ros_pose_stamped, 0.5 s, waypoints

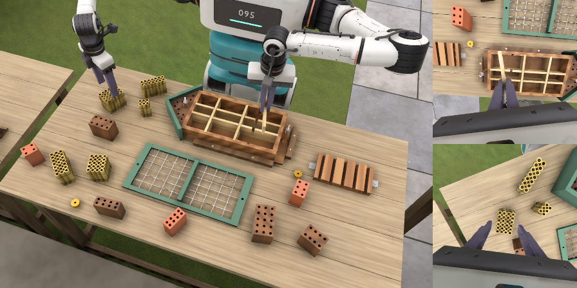R 338 -427 103, 0 0 -100, 47 88 0, 74. L 298 120 159, 0 1 -100, 21 -98 -1, 7. Base. Camera 1034 201 1029, -53 -17 -83, -32 95 1
right_pose: {position: {x: 0.3381, y: -0.4271, z: 0.1034}, orientation: {x: -0.242, y: -0.970, z: 0.002, w: 0.001}}
right_gripper: {position: 0.0737}
left_pose: {position: {x: 0.2982, y: 0.1203, z: 0.1593}, orientation: {x: -0.995, y: -0.103, z: -0.003, w: 0.004}}
left_gripper: {position: 0.0069}
base: {forward: 0.0000, left: 0.0000, turn_left: 0.000}

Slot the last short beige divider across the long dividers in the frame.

right_pose: {position: {x: 0.3383, y: -0.4270, z: 0.1038}, orientation: {x: -0.242, y: -0.970, z: 0.002, w: 0.001}}
left_pose: {position: {x: 0.2934, y: 0.0969, z: 0.1002}, orientation: {x: -1.000, y: -0.001, z: -0.001, w: -0.002}}
left_gripper: {position: 0.0000}
